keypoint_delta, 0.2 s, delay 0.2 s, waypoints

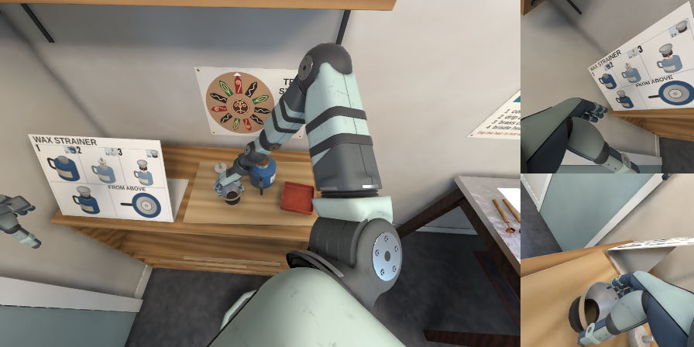R -106 594 372, 1 100 -1, -99 1 -15, 74, tips 12 -4 105, 17 82 106, 3 83 106, -10 78 102. L -457 362 148, 0 100 0, 69 0 -72, 81, tips 13 10 103, 18 -89 104, 3 -89 105, -11 -90 102. Base. Head -44 52. Camera 660, 0 79 61, 100 0 0

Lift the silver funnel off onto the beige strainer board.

R502504499489500507511500497t500499500i500501500m500501500r500501500 L500500499500500501500500501 B500500500
